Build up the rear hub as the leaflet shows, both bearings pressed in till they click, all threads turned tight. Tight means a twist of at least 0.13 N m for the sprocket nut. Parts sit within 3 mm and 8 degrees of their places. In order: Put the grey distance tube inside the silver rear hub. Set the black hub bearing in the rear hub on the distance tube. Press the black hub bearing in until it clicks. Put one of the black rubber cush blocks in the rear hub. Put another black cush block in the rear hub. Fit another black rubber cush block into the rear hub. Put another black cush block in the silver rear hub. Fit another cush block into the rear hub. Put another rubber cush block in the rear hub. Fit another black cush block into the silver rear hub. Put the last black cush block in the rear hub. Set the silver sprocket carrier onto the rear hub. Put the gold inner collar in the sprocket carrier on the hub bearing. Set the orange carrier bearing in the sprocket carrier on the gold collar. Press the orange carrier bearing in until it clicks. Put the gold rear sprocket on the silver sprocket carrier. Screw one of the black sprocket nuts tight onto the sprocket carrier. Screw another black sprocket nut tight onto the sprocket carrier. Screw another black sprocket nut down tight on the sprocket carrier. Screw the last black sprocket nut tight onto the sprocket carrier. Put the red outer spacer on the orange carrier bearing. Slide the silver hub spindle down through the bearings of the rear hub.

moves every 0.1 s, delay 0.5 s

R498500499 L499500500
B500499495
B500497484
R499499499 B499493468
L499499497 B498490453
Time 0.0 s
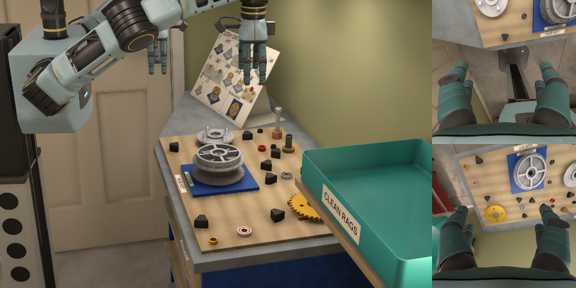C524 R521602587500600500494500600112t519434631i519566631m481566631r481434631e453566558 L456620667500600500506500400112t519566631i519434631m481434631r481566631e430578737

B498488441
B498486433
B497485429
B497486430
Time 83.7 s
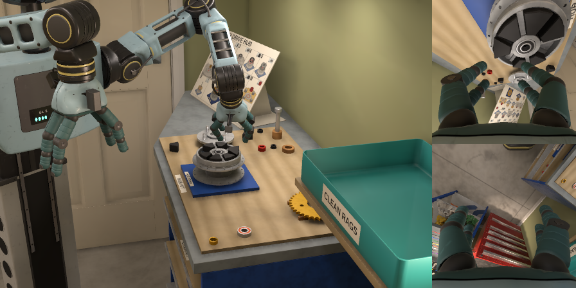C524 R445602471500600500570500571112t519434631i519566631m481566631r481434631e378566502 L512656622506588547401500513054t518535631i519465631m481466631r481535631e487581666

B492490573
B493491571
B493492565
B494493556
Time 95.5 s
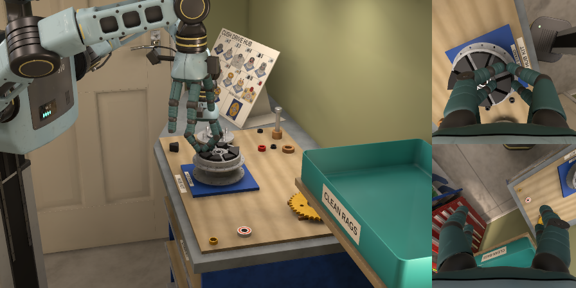C524 R488601514500600500529500596112t519434631i519566631m481566631r481434631e413566510 L491665614497598479401500514002t518511628i519493626m481480630r481520630e455581686

L499500500
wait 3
L499499500
hold
hold
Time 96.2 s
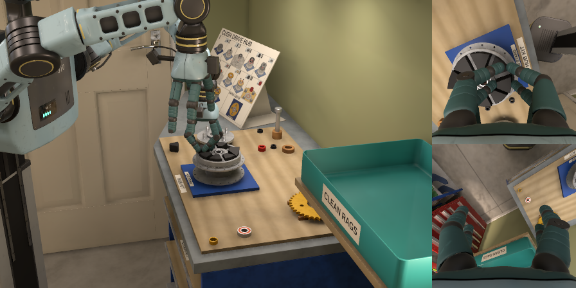C524 R488601514500600500529500596112t519434631i519566631m481566631r481434631e413566510 L491665614497598479401500514002t518511628i519493626m481480630r481520630e455581686

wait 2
L499498500
L499497500t500504502i500496502m500510497r500490497
L499493500t500515503i500483504m500497500r500503500
L498488502t500525503i500471505m500484501r500515501
L494480510502499500500t500523502i500472504m500481501r500518501
L488476522505498500500i500481501m500483500r500517500
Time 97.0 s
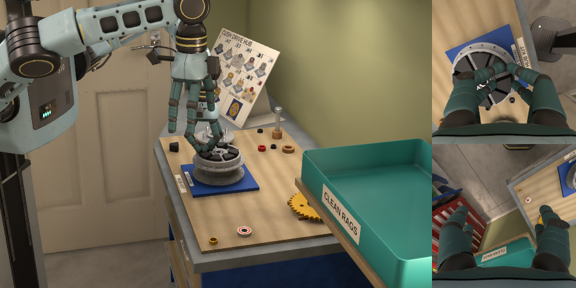C524 R488601514500600500529500596112t519434631i519566631m481566631r481434631e413566510 L491665614497598479401500514002t518511628i519493626m481480630r481520630e455581686

L481483539509496499500i500490500m500491500r500509500
L475494554512495499500
L470505564514494499500m500499500
L468510568515494499500e467521541
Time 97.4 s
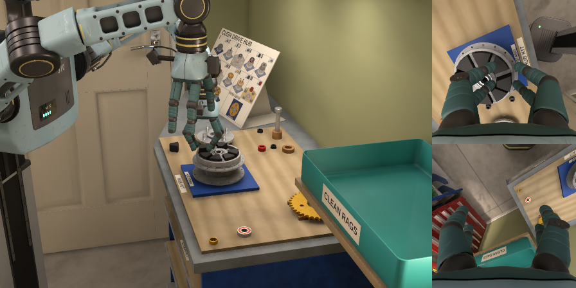C524 R488602514500600500529500596112t519434631i519566631m481566631r481434631e413566510 L491662615497598480401500514045t518533631i519471631m481470631r481530631e454580687

L467513569516494499500
L468513567516494500500
L470513561515495500500
L474512552513496500500e466588532
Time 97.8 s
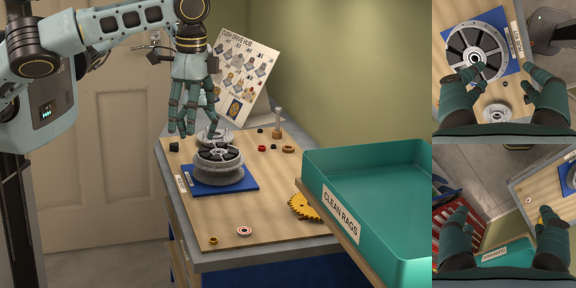C524 R488601514500600500529500596112t519434631i519566631m481566631r481434631e413566510 L483659632500600491400500509061t518538631i519461631m481461631r481539631e446580697

L476511545512497500500e467607518
L477515543511496501500e464599507
L477520544511495501500e460569502
L480526536510495501500e466534503
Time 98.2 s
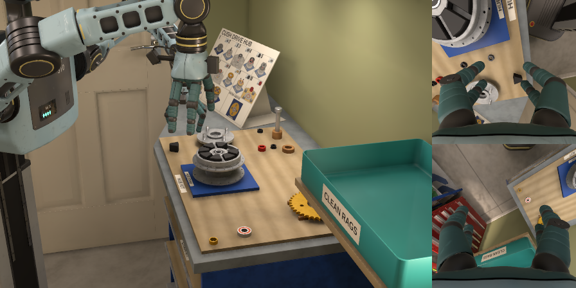C524 R488601514500600500529500596112t519434631i519566631m481566631r481434631e413566510 L475662651501600505400501503061t518538631i519461631m481461631r481539631e433593711

L486530524e478508504
L492529513e490494504
L496525506e497489504
L498517502
